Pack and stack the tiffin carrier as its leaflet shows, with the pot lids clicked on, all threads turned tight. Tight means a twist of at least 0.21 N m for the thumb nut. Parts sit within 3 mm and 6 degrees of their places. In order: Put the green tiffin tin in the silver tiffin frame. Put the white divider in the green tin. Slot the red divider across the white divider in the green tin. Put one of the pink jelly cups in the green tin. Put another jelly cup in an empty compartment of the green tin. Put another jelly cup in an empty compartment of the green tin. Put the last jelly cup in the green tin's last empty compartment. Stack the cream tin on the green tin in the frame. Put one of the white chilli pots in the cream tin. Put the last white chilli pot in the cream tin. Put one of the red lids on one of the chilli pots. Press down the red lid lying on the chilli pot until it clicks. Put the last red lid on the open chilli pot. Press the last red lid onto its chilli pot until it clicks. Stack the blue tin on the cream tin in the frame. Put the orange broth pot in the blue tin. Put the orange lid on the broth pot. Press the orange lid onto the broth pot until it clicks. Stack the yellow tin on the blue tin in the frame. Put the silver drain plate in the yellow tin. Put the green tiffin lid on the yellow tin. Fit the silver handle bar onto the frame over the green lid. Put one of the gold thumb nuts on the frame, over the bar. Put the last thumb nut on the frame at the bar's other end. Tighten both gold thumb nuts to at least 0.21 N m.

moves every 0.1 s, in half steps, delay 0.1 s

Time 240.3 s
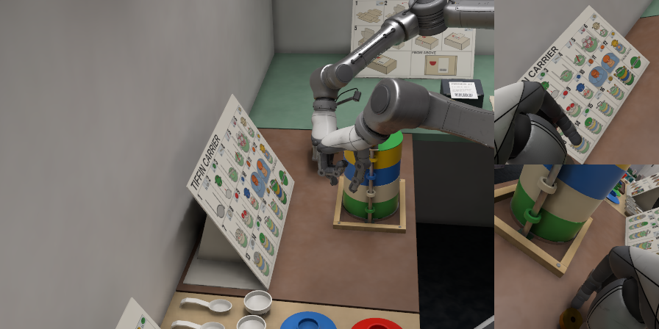C532 R543738612500600501479501402016t515527634i517572636m507547580r489543571e621653667 L537677500500600500580500440014t515470634i516428635m507453580r489456571e611615413

Rt501504500i500494500
Rt500503500i500496499
Rt500508498i501492497m500500498r500500498
Rt501513497i502487496m500500496r500500497
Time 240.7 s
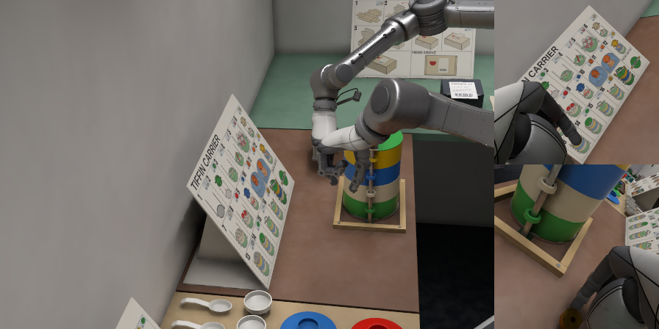C532 R543738612500600501479501402014t515528635i516569636m507547580r489543571e621653667 L537677500500600500580500440014t515470634i516428635m507453580r489456571e611615413

Rt501513496i502488496r500500497
R503496500t501514496i502486496m500500497r500500497
R503484500t501514496m500500497r500500497
R504468499t501514497m500500497r500500497
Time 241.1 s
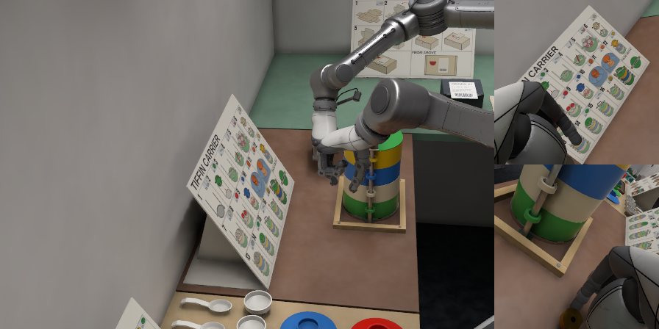C532 R543737612500600501479501402012t515529634i516568635m507548575r489543567e621653667 L537677500500600500580500440014t515470634i516428635m507453580r489456571e611615413

R509448495t501513497m500500497r500501497
R516430492500502500500t501513497m500500497r500501497e509454514
R521414488500508500500t501514497i502487496m500500497r500501497e514438520
R524404483500516500500t501514497m500500497r500501497e519432520
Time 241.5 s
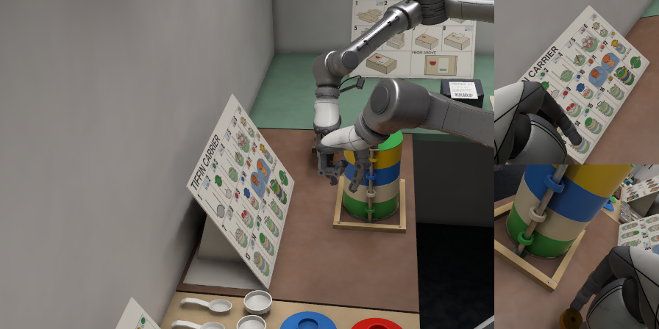C532 R546723610499600501477501403013t515529634i516568635m507548572r489545563e623643671 L537677500500600500580500440014t515470634i516428635m507453580r489456571e611615413

R526402478500522500500t501514497m500500497e524428519
R528400474498528501500t501514496m500501497r500501498e527422517
R530406470499530498500t501514496r500502499e527424511
R532406466499530498500t501514496e524424504
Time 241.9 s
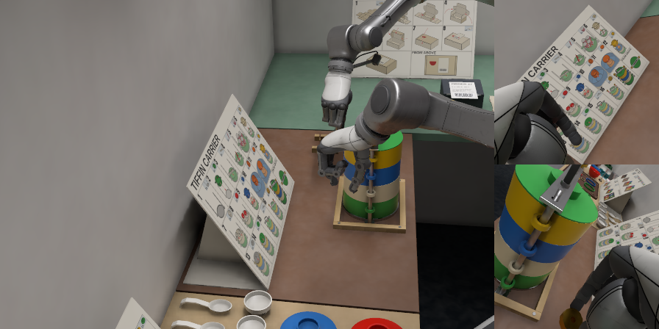C532 R551703605499600501458501409013t515529634i516568635m507549568r489546560e630625675 L537677500500600500580500440014t515470634i516428635m507453580r489456571e611615413

R534410462499530498500t500513497e523426499
R538414458498530501500t500513497
R542418453500524500500t500513497
R546422452499518498500t500514497
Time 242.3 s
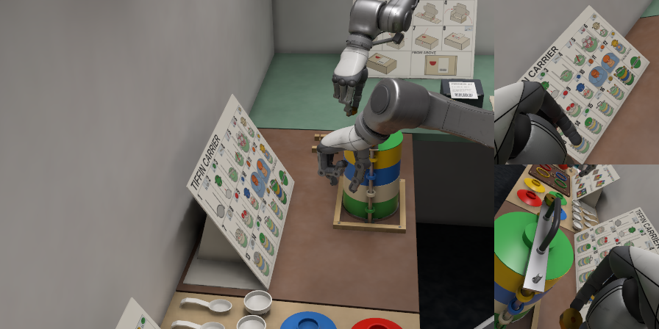C532 R559684596499600501440500420013t515529634i516568635m507549568r489547560e635610674 L537677500500600500580500440014t515470634i516428635m507453580r489456571e611615413

R546432455499510498500t500514496
R542448463t500514496
R528478477t500514496
R515504490t500513497
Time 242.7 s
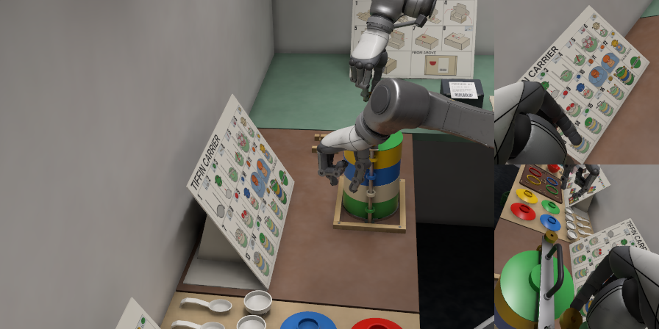C532 R566673588499600501437500423013t515529634i516568635m507549568r489547560e638604674 L537677499500600500580500440014t515470634i516428635m507453580r489456571e611615413

R506510498t500513497e495500497
Rt500514497
Rt500514497
Rt500514497
